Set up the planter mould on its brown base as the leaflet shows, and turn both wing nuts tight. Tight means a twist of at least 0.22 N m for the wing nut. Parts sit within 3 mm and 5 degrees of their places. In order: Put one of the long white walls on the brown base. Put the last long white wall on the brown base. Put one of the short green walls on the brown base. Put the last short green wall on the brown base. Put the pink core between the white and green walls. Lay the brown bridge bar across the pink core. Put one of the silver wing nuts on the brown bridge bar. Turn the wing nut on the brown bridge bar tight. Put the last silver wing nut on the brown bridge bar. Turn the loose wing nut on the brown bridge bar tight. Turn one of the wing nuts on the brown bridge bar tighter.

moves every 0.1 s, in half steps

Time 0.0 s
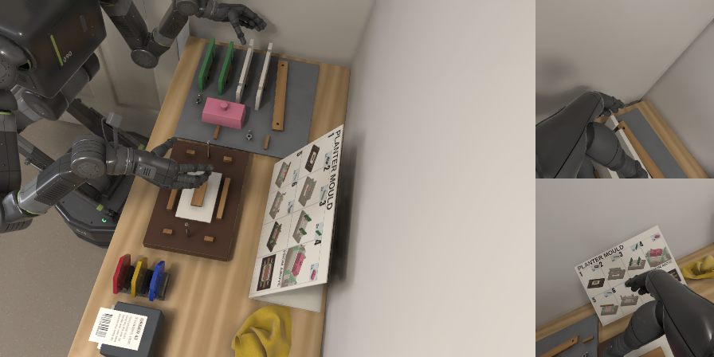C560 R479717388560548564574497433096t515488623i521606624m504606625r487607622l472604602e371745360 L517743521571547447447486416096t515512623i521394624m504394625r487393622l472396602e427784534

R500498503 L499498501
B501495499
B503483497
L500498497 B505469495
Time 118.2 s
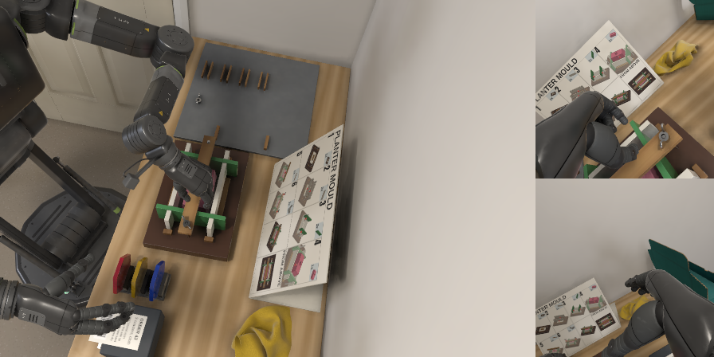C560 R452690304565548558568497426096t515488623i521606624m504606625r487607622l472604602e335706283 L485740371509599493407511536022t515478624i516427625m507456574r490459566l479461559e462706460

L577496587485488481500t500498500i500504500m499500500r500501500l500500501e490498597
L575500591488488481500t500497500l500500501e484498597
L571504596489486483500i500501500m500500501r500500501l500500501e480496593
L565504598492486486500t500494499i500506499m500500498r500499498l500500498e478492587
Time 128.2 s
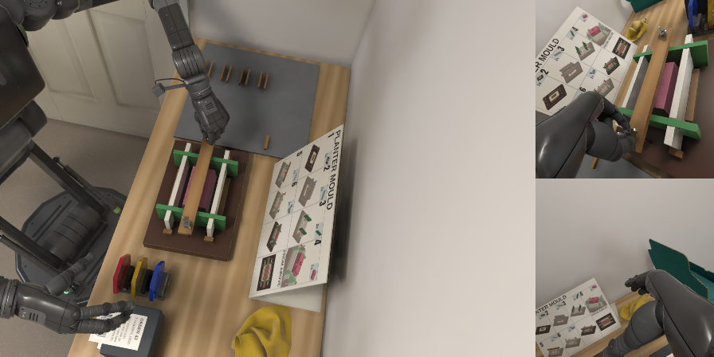C560 R452690304565548558568497426096t515488623i521606624m504606625r487607622l472604602e335706283 L487752424500600500442500581004t516466624i516439626m506455564r490457558l478458552e442693515

L497506500
L497506500
L499504501
L499504501
L499498501
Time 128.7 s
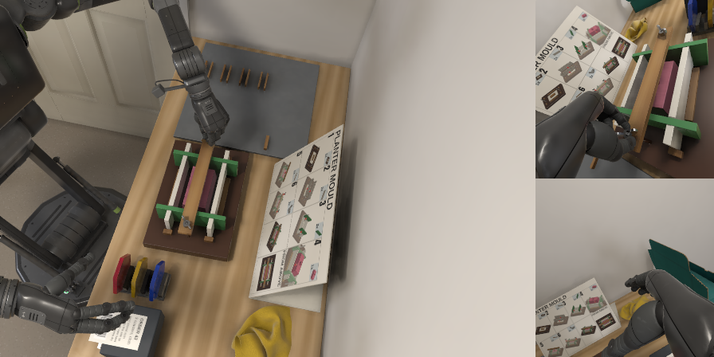C560 R452690304566548558568497426096t515488623i521606624m504606625r487607622l472604602e335706283 L487753424500600500442500581004t515466624i516439626m506455564r490457558l478458552e442694515

hold
hold
hold
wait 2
L497500500501530501500
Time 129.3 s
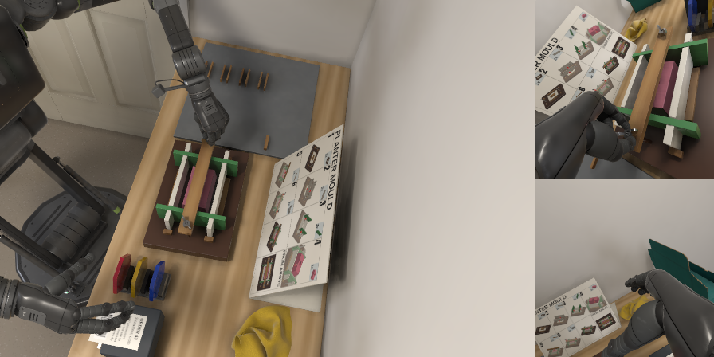C560 R452690304565548558568497426096t515488623i521606624m504606625r487607622l472604602e335706283 L487753424500600500442500581004t516466624i516439626m506455564r490457558l478458552e442694515

L497498500501558501500
L500498500500574500500
L499498499499572499500t501493498i501507498
L497498500499548499500t500498499i500502499
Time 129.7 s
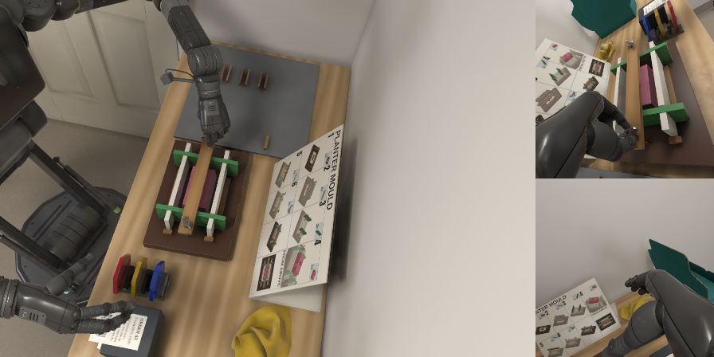C560 R452690304565548558568497426096t515488623i521606624m504606625r487607622l472604602e335706283 L487753424500600501481499598005t517466624i516439626m506455564r490457558l478458552e445694513

L497498500t499500500i500499500
L497498500500504500500t499501500i500499500
Lt499502500i500498500
Lt499502500i500498500
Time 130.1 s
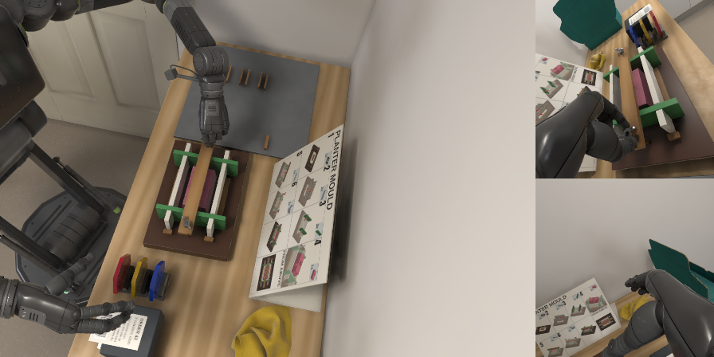C560 R452690304565548558568497426096t515488623i521606624m504606625r487607622l472604602e335706283 L487753424500600500490500600008t517468625i516437626m506455564r490457558l478458552e445695512

Lt499505500i500495500m500500502r500501501l500501501
Lt499510500i500491500m500501505r500500503l501502503
Lt499513500i499488500m500500504r500502506l500501502
Lm500501506l501502503
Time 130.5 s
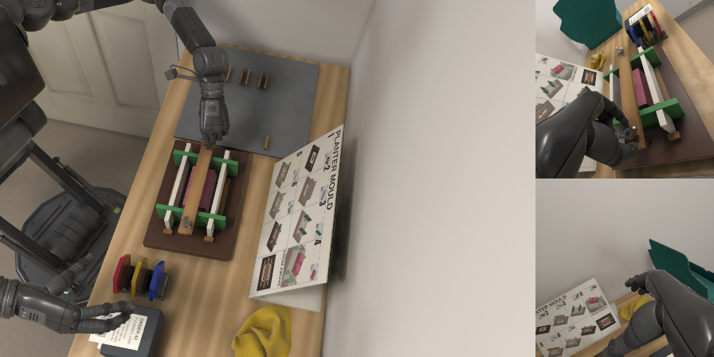C560 R452690304565548558568497426096t515488623i521606624m504606625r487607622l472604602e335706283 L487753424500600500490500600021t515477625i515428626m506456568r490458561l478460555e445695512

Lm500501505r500500503l501502503
Li500499499m500501505r500500502
Lr500500502l500500502
hold
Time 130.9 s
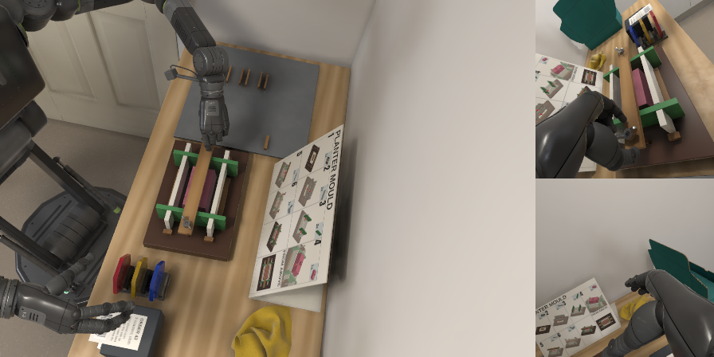C560 R452690304565548558568497426096t515488623i521606624m504606625r487607622l472604602e335706283 L487753424500600500490500599028t515483625i515423625m506457574r490459565l479462558e445695512

Lr500500501
Ll500499501
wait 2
L484492512
L470488526
L466488534
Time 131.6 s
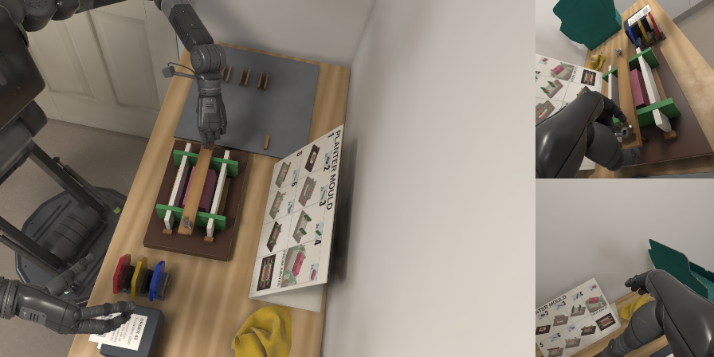C560 R452690304565548558568497426096t515488623i521606624m504606625r487607622l472604602e335706283 L484752426500600500490500599028t515483625i515423625m506457574r490459566l478461559e443693515

L475494537
L490498536
L506500538
L523500533i501504500
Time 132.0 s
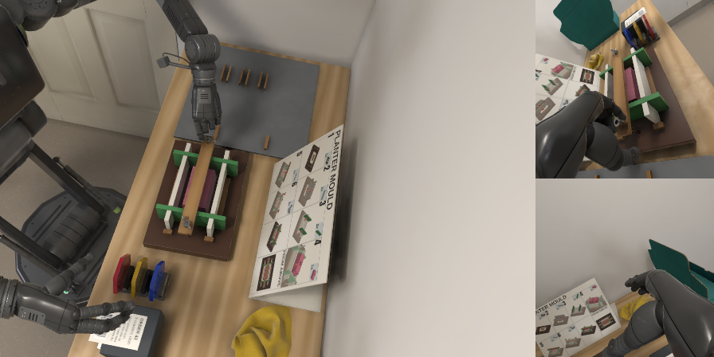C560 R452690304566548558568497426096t515488623i521606624m504606625r487607622l472604602e335706283 L482751433500600500490500600030t515483625i515419625m506457574r490459566l478461559e439689520

L533500524
L539500510i500506500
L541498494i499505500
L536498477i499503500
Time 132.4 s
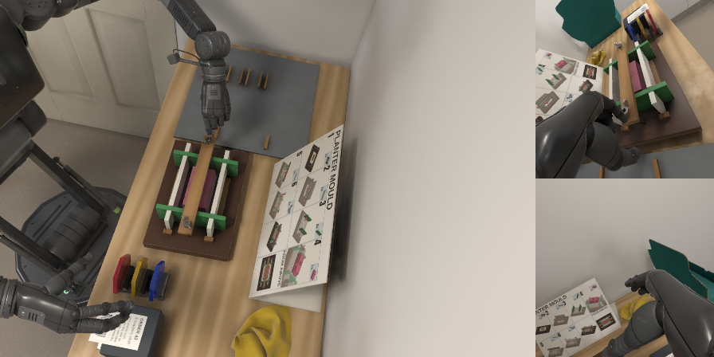C560 R452690304566548558568497426096t515488623i521606624m504606625r487607622l472604602e335706283 L488751436500600500490500600027t515483625i516426625m506457574r490459566l478461559e440691518

L527498464i499500500
L508498456i499497500
L490498457i498495500
L473500465i499494501
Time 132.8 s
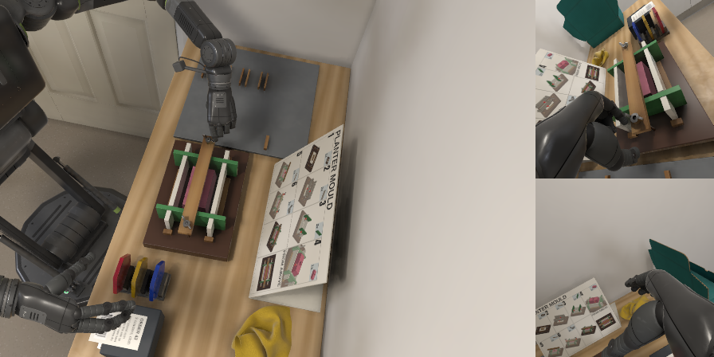C560 R452690304565548558568497426096t515488623i521606624m504606625r487607622l472604602e335706284 L491751429500600500490500599026t515483625i515428625m506457574r490459566l478461559e444694513

L464498476i499494501
L458498493i500495500
L457498510
L465500524
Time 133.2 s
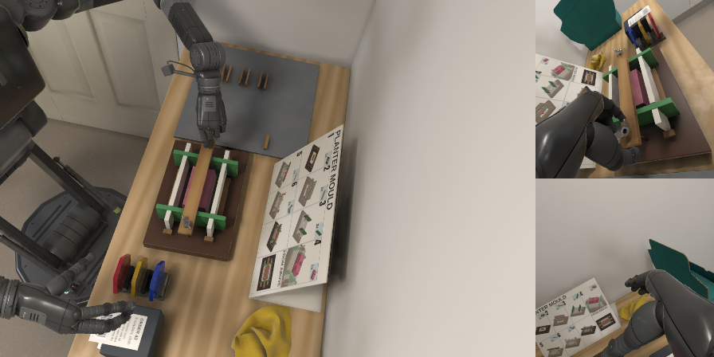C560 R452690304565548558568497426096t515488623i521606624m504606625r487607622l472604602e335706283 L484751427500600500490500599029t515483625i514421625m506457574r490459566l478461559e443693515

L478500535i501500500
L493498539i501502500
L507498540i502504500
L523498533i501506500
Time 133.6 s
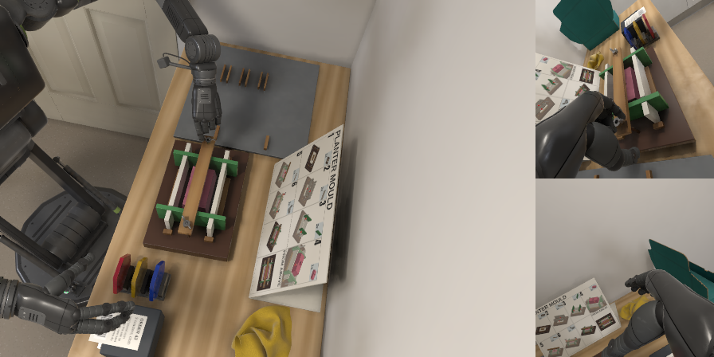C560 R452690304566548558568497426096t515488623i521606624m504606625r487607622l472604602e335706283 L482751433500600500490500599031t515483625i515418625m506457574r490459566l478461559e439689520

L535498522i501507500
L542500507i500508500
L543498490i500507500
L535498476e525514474
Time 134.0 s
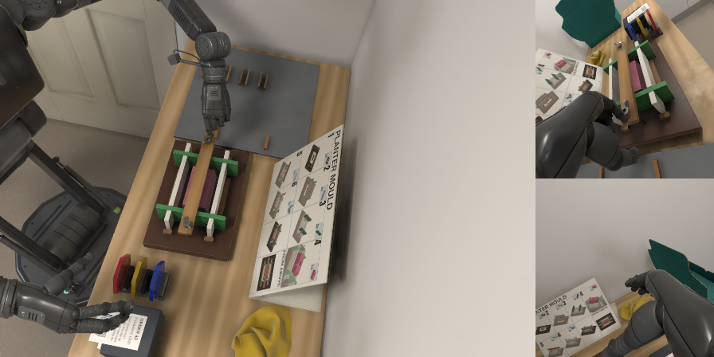C560 R452690304566548558568497426096t515488623i521606624m504606625r487607622l472604602e335706283 L488752436500600500490500600027t515483625i516427626m506457574r490459566l478461559e440691518

L524498464i499500500
L507498458i498497500
L490498457i498495500
L474498467i498493500
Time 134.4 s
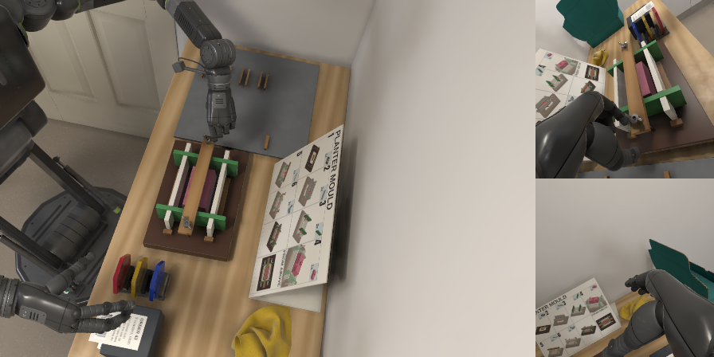C560 R452690304565548558568497426096t515488623i521606624m504606625r487607622l472604602e335706283 L491752429500600500490500599025t515483625i515429625m506457574r490459566l478461559e444694513

L462498478i499493500
L458498496i500494500
L459498511i500496500
L467498526i501498500
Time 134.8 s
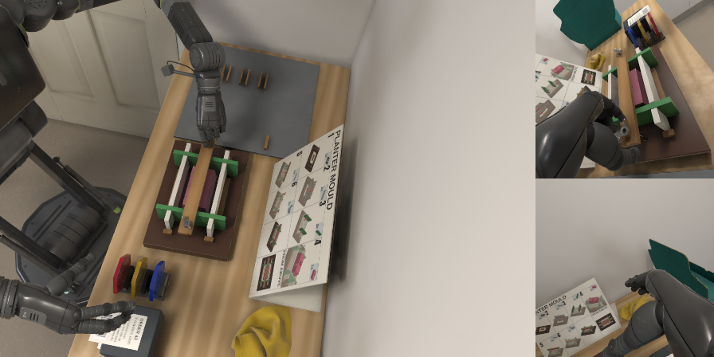C560 R452690304565548558568497426096t515488623i521606624m504606625r487607622l472604602e335706283 L485752426500600500490500599029t515483625i514422625m506457574r490459566l478461559e443693515

L478498535
L495498541i502502500
L510500540i502504500
L526500530i501506500
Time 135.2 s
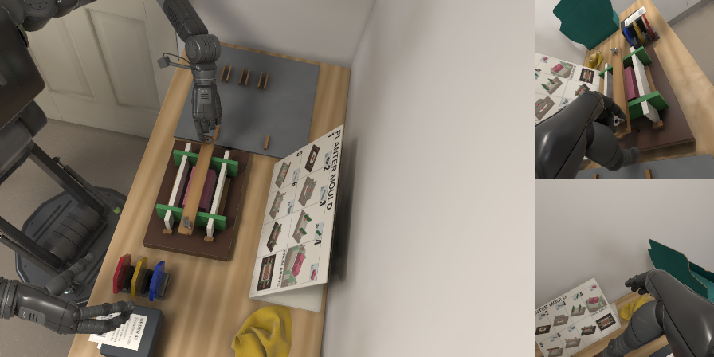C560 R452690304566548558568497426096t515488623i521606624m504606625r487607622l472604602e335706283 L482752434500600500490500600031t515483625i515417625m506457574r490459566l478461559e439689520

L535500519i500507500
L542498504i500508500
L543498490i499507500
L535498473
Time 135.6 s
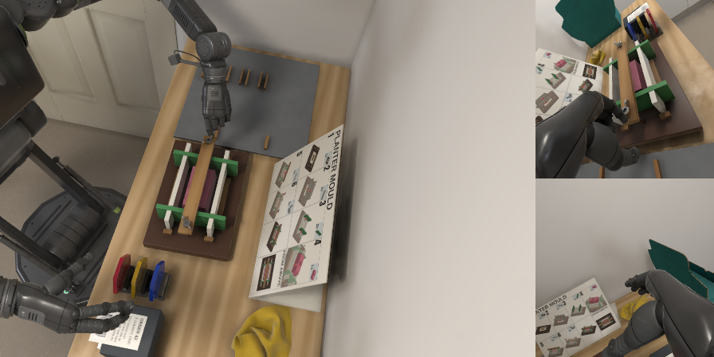C560 R452690304566548558568497426096t515488623i521606624m504606625r487607622l472604602e335706283 L489752435500600500490500600027t515483625i516427625m506457574r490459566l478461559e441691518

L521498461i499499500
L503498456i499496500
L486498459i499495500
L470498468i499493501
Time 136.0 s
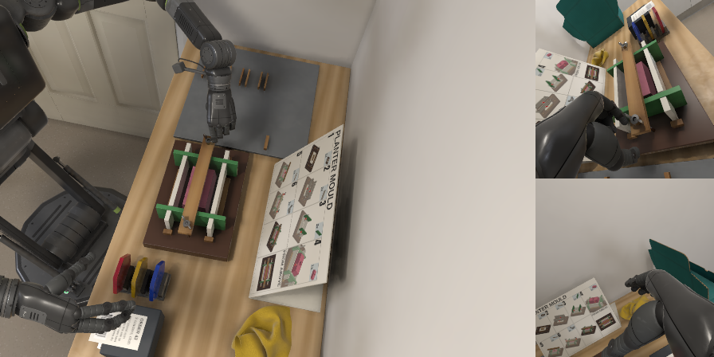C560 R452690304565548558568497426096t515488623i521606624m504606625r487607622l472604602e335706283 L491752428500600500490500599026t515483625i515428625m506457574r490459566l478461559e444694513

L461498482
L456498500i500495500
L459498514i500496500
L468498527
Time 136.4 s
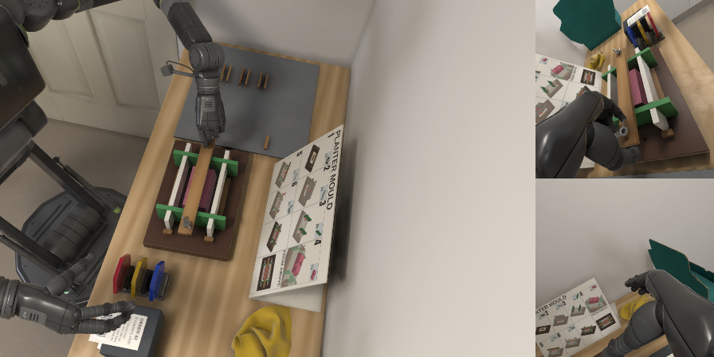C560 R452690304565548558568497426096t515488623i521606624m504606625r487607622l472604602e335706283 L483752427500600500490500599030t515483625i514420625m506457574r490459566l478461559e442693516

L482500536i501501500
L499498540
L514500539i501505500
L527500529i501506500
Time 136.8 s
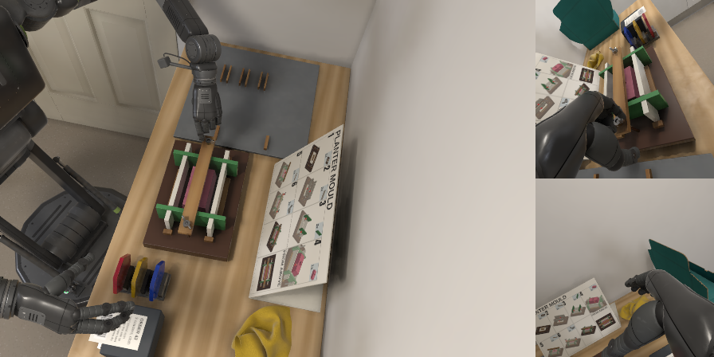C560 R452690304566548558568497426096t515488623i521606624m504606625r487607622l472604602e335706283 L482752434500600500490500600031t515483625i515418626m506457574r490459566l478461559e439690520

L536498518i500507499
L541498503i500508499
L543498487i499506499
L533498471e528518468
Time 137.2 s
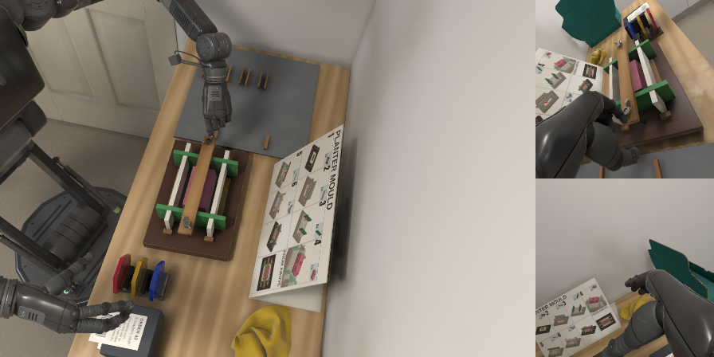C560 R452690304566548558568497426096t515488623i521606624m504606625r487607622l472604602e335706283 L489752435500600500490500600026t515483625i516427625m506457574r490459566l478461559e441692517

L518498461e525514471
L500498459i499496501e519510477
L483500461i499495501
L468500469i499493501
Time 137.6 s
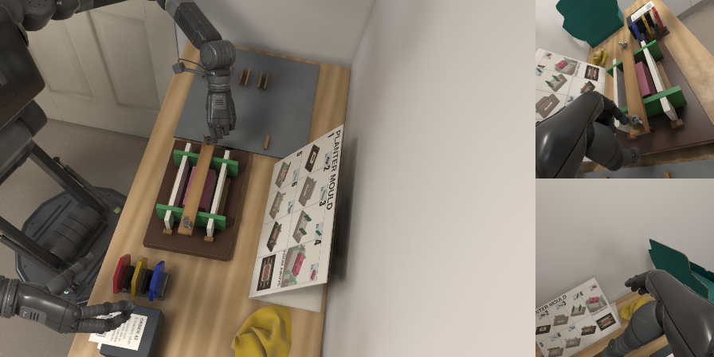C560 R452690304565548558568497426096t515488623i521606624m504606625r487607622l472604602e335706284 L491752428500600500490500599026t515483625i515428625m506457574r490459566l478461559e445694513

L459500483i499494501
L458498502i499495501
L461498517i500497500
L472498529
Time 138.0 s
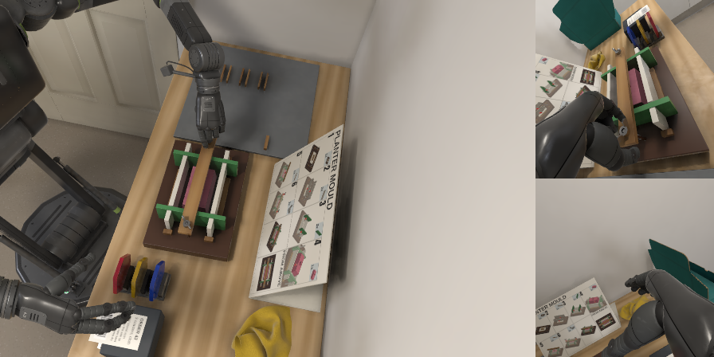C560 R452690304565548558568497426096t515488623i521606624m504606625r487607622l472604602e335706284 L484752427500600500490500599030t515483625i513420626m506457574r490459566l478461559e442692516

L483498535
L491498525i502503500
Li502506500
L498498504i502508500
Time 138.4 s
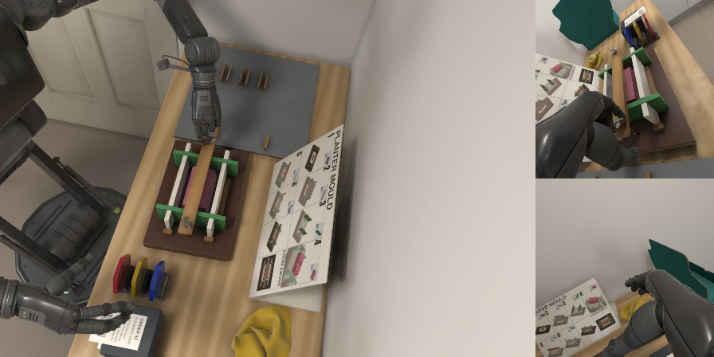C560 R452690304566548558568497426096t515488623i521606624m504606625r487607622l472604602e335706284 L481752431500600500490500599032t515483625i514416626m506457574r490459566l478461559e439690519

Li502509500
Li502510499
Li501510499
Li501510499
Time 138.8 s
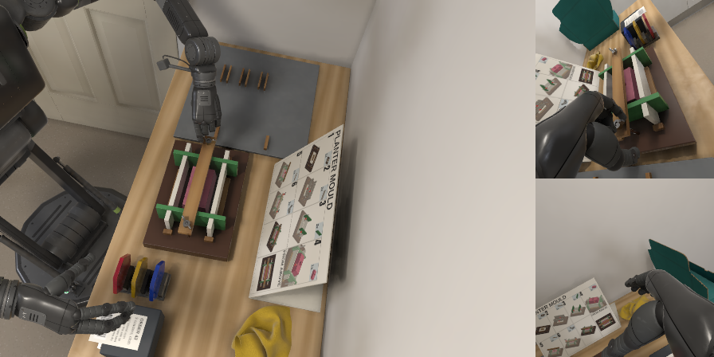C560 R452690304565548558568497426096t515488623i521606624m504606625r487607622l472604602e335706283 L481752431500600500490500599030t515483625i516420625m506457574r490459566l478461559e439690519

Li500510499
hold
Li500509499
Li501509499
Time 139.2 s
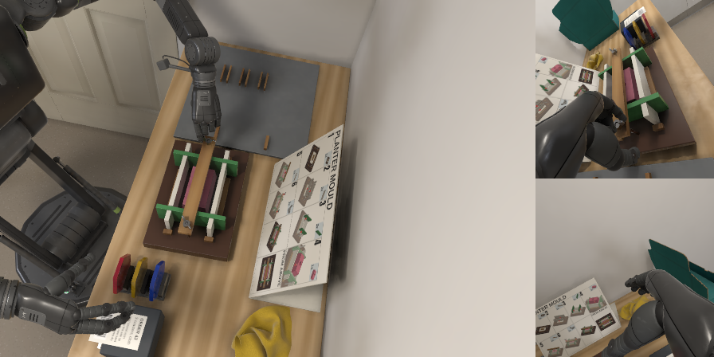C560 R452690304565548558568497426096t515488623i521606624m504606625r487607622l472604602e335706284 L481752431500600500490500600029t515483625i515422625m506457574r490459566l478461559e439690519

Lt500502500i501507500
L500496503
L500492500i500506499
L500486500i500505499
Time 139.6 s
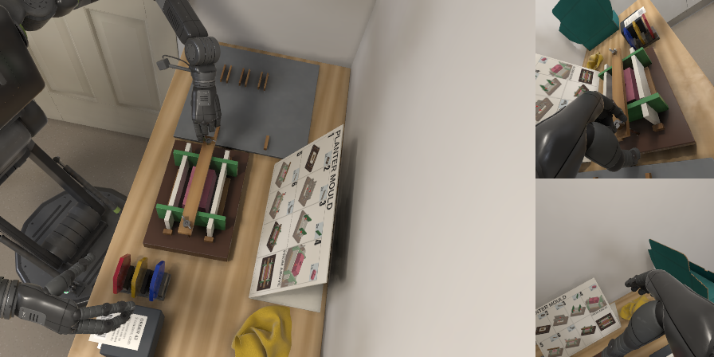C560 R452690304565548558568497426096t515488623i521606624m504606625r487607622l472604602e335706284 L481752431500600500490500600030t515484625i515423626m506457574r490459566l478461559e440690519

L501478499500496500500t500497500i500504499
L509474495500488500500t500491500i500501500
L513474488500482500500t500491500
L516480479500474500500t500496499i500504500m500500499r500500499
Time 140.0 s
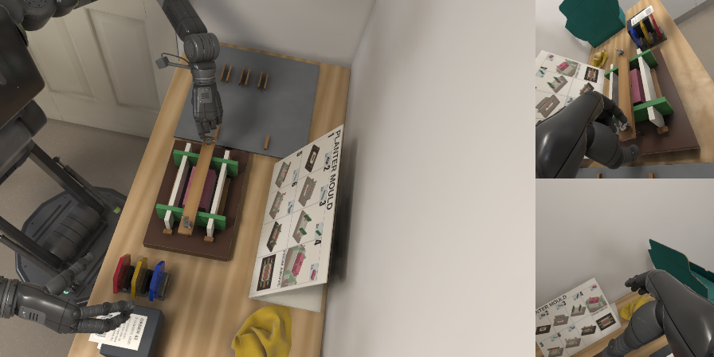C560 R452690304565548558568497426096t515488623i521606624m504606625r487607622l472604602e335706284 L482748430499600500483500599022t515478625i515425625m506457574r490459566l478461559e440689519

L519488474500468500500t501495499i501509499m500500497r500500497l501500497
L518494472499466499500t500496500i500503500m500500501r500500501l501500501
L515498475499470499500t500498500i499503500m500500501
L510500485499478499500t499498501i499502501r500500502l500500502
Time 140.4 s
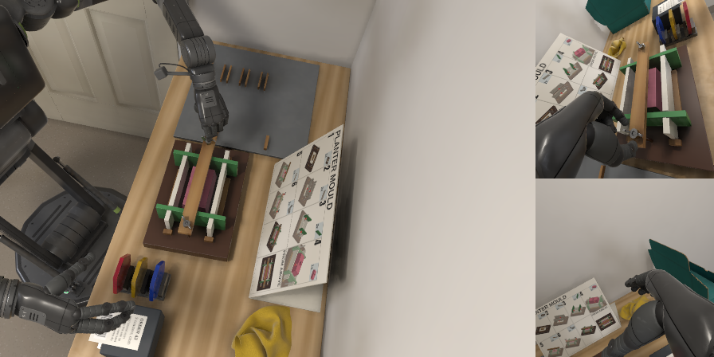C560 R452690304565548558568497426096t515488623i521606624m504606625r487607622l472604602e335706284 L486747425500600500462500593015t515473624i515431625m506457574r490460566l479461559e442691516

L506502492500484500500t500498500
L502500496500480500500i500501500
L499500499500468500500t501493498i501507498m500500498r500500498l500500498
L499498501501452499500t499500500i500502500m500500501r500501500l501500500
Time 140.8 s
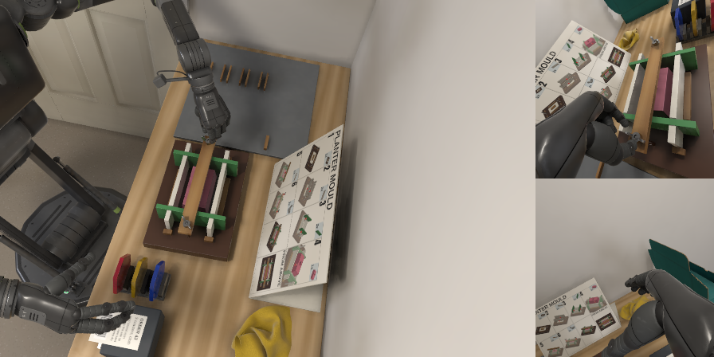C560 R452690304565548558568497426096t515488623i521606624m504606625r487607622l472604602e335706284 L487747424499600500448500585010t515470624i515434625m507457573r490459566l479461559e443692515

L499498501501438499500t500501500
L499496499500430500500r500500501l500500501
L499498499500428500500e516518479
L499498499500430500500
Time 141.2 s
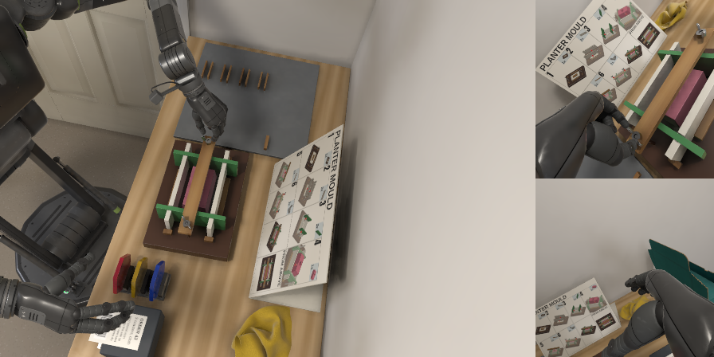C560 R452690304566548558568497426096t515488623i521606624m504606625r487607622l472604602e335706283 L487747424499600500416500554011t515471624i515435626m507457575r490460566l479461560e444695513

L500498500500430500500
L500498500500428500500
L497500500500430500500
L497500500501430501500
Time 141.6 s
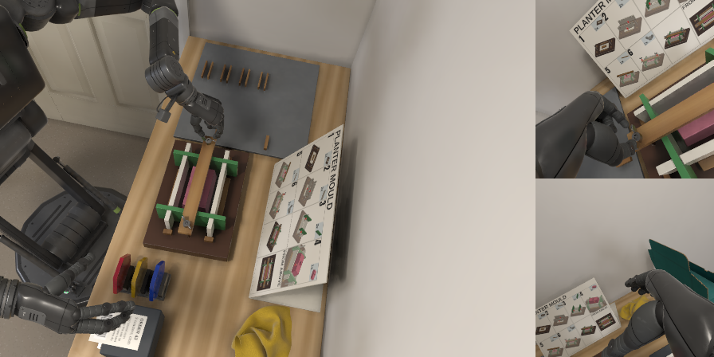C560 R452690304566548558568497426096t515488623i521606624m504606625r487607622l472604602e335706283 L487747424500600499400500509011t515471624i515435626m507457575r490460566l479461560e449701505

L499500501501430501500
L500498500503442500500
L499498499503456500500
L497498500501476501500
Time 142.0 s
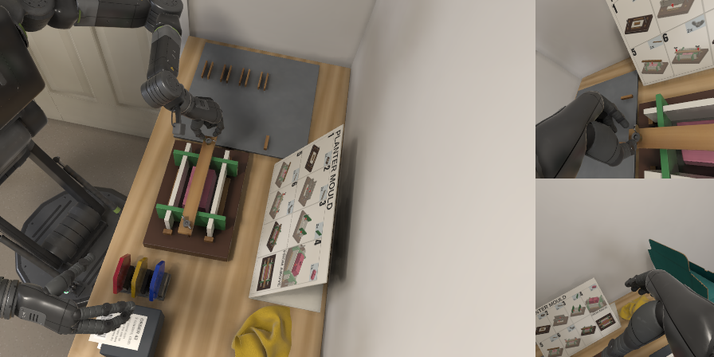C560 R452690304565548558568497426096t515488623i521606624m504606625r487607622l472604602e335706283 L487747424500600500405500468011t515471624i515435626m507457575r490460566l479461560e453708494

L499500501500490500500
hold
hold
hold
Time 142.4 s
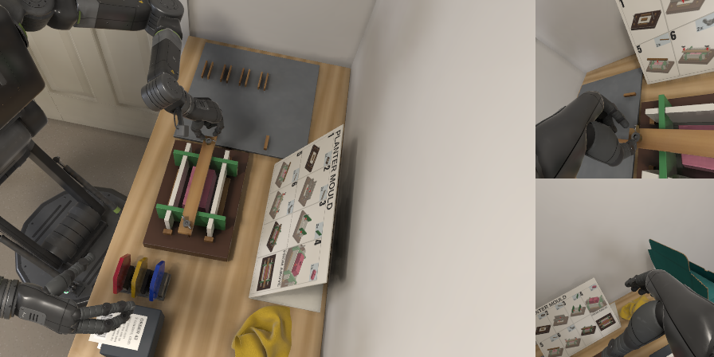C560 R452690304565548558568497426096t515488623i521606624m504606625r487607622l472604602e335706283 L487747424500600500407500464011t515471624i515435626m507457575r490460566l479461560e453708493

L497502500
L497508500
L497516503
L497520503e499500501
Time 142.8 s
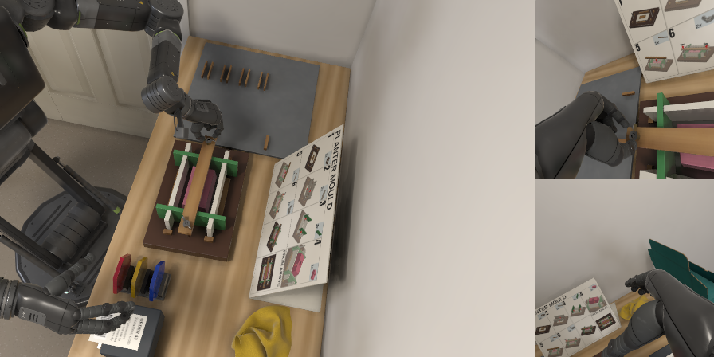C560 R452690304565548558568497426096t515488623i521606624m504606625r487607622l472604602e335706283 L487750424500600500407500464011t515471624i515435626m507457575r490460566l479461560e453709493

L497518503
L499512501500504500500
L499506501500526500500
L499500501500552500500
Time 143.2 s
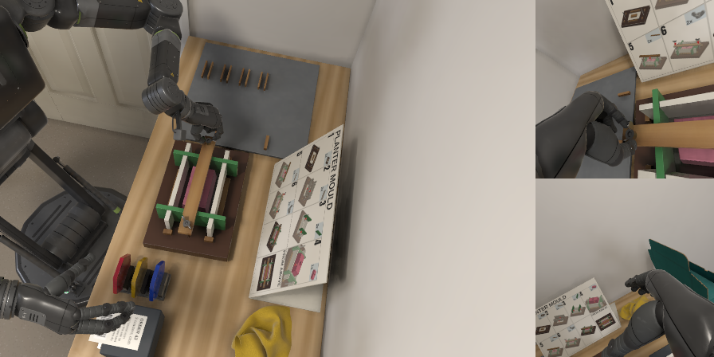C560 R452690304565548558568497426096t515488623i521606624m504606625r487607622l472604602e335706283 L487752424500600500405500470011t515471624i515435626m507457575r490460566l479461560e452709495

L497498503500568500500
L497498503500570500500
L499498501499570501500
L499498501499570501500t498501500
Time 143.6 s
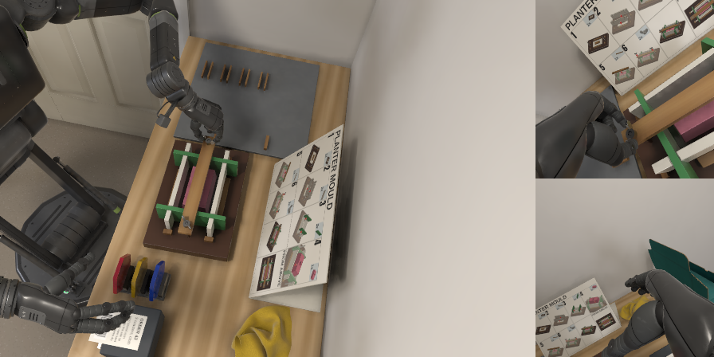C560 R452690304565548558568497426096t515488623i521606624m504606625r487607622l472604602e335706283 L487752424499600501403499523012t517471624i515433626m507457575r490460566l479461560e448702506

L500498500497572500500
L499498499497570500500t496501500
L497498500499570499500t496500501i501502499
L497496500499570499500t495500501i501503499
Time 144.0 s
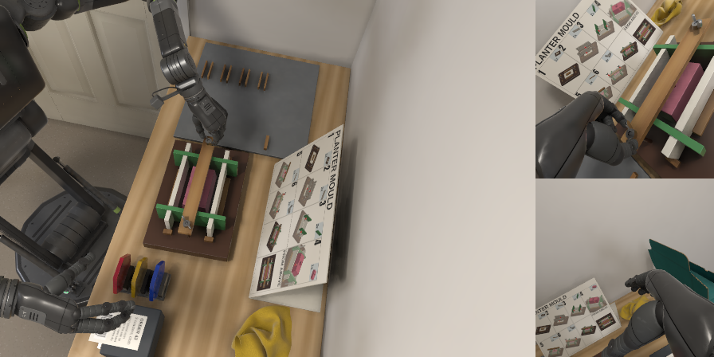C560 R452690304565548558568497426096t515488623i521606624m504606625r487607622l472604602e335706283 L487752424500600501425499566012t518471625i515433626m507457575r490460566l479461560e444695514

L499498499500560500500
L499498499499550501500t494501500
L497498500500542500500i501504499
L499498501499540499500t493500499i501504499e503490500
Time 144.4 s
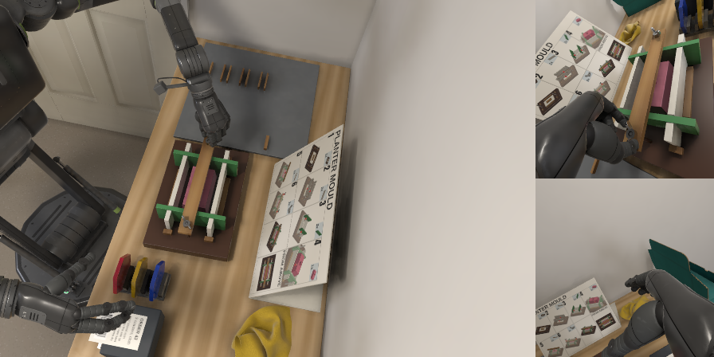C560 R452690304565548558568497426096t515488623i521606624m504606625r487607622l472604602e335706283 L487752424499600501450499587012t518472625i515433625m507457575r490460566l479461560e443693515

L497498500499542499500t492500499
L499498499500542500500i501505499
L499498499500538500500t490500499
L497496500500532500500
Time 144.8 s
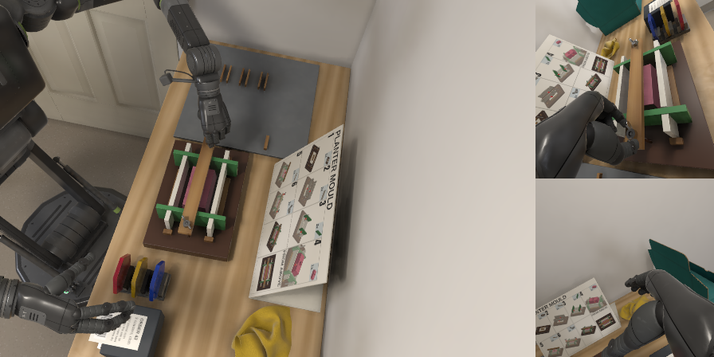C560 R452690304565548558568497426096t515488623i521606624m504606625r487607622l472604602e335706283 L487752424499600501474499596012t519472625i515433625m507457575r490460566l479461560e444693514

L497496500499528499500t488500499i501506499
L497496500499528499500
L497498500500528500500t487500499
L497498500500528500500t486499499
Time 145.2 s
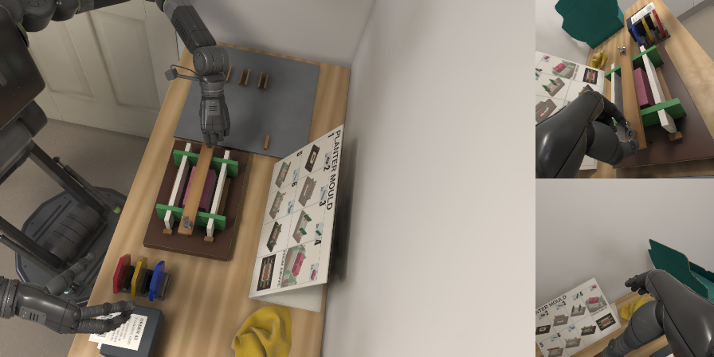C560 R452690304565548558568497426096t515488623i521606624m504606625r487607622l472604602e335706283 L487752424500600500490500600013t519472625i515433626m507457575r490460566l479461560e445694512

L497498500500524500500i502507499
L497498500500518500500t485499498
Lt484499498
Lt483499498i502507498
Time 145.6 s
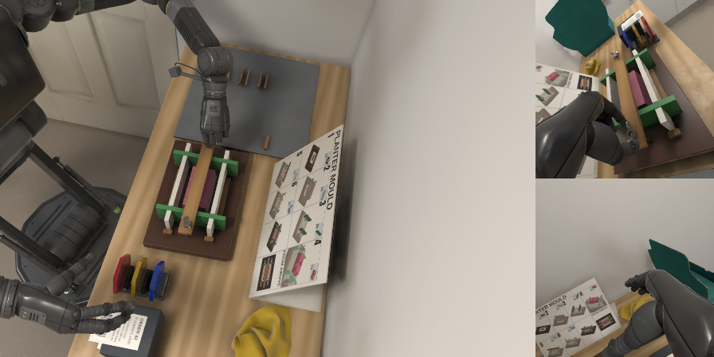C560 R452690304565548558568497426096t515488623i521606624m504606625r487607622l472604602e335706283 L487752424500600500499500600013t519473625i515434626m507457575r490460566l479461560e446695511

Lt482498498
Li502508498
Lt481498497
hold
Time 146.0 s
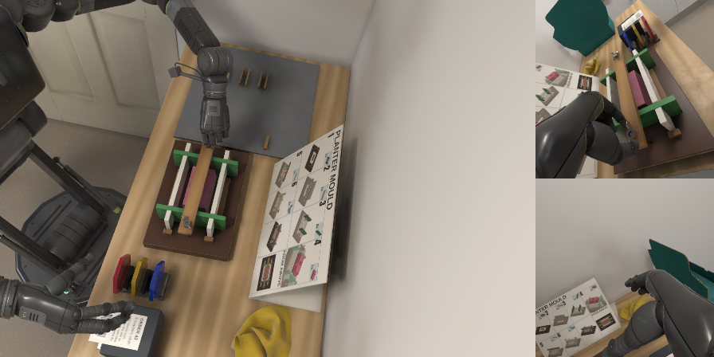C560 R452690304565548558568497426096t515488623i521606624m504606625r487607622l472604602e335706283 L487752424500600501499499600013t518473624i515434626m507457575r490460566l479461560e446695511

L497496500500500500500t480501497i502505498
L497496500500474500500t480502497i502503498
L499498501500444500500t479502497
L499492501499438499500t481502497i502502499
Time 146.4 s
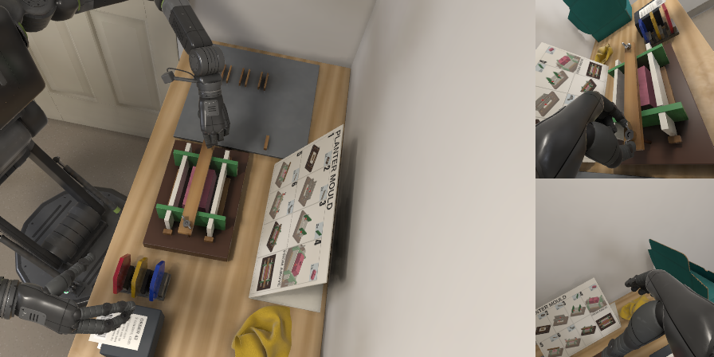C560 R452690304565548558568497426096t515488623i521606624m504606625r487607622l472604602e335706283 L487753424499600501474499596013t511473623i516435624m507457575r490460566l479461560e445693513

L500484500499460499500t484503498i501501500
L500476492497482497500t500499500i500499500
L498472474496488496500t515482498i501509498m500500498r500500498l500500498
L491474459497484494500t515473494i502520493m500500497r500500497l501500497
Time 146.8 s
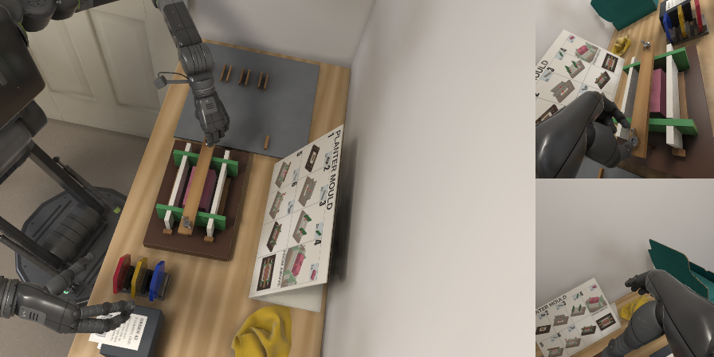C560 R452690304565548558568497426096t515488623i521606624m504606625r487607622l472604602e335706283 L487748421501600499458502591004t512467622i517439623m507457574r490460565l478461559e444692514

L486478442496476493500t507502501i499495501m499500500r500500501l501500500
L484482427495470491500t501507503i498492503r500500501e530522458
L483486417492466491500t500513504i498490504m500500502r500500502l500500502
L483488415492464494500
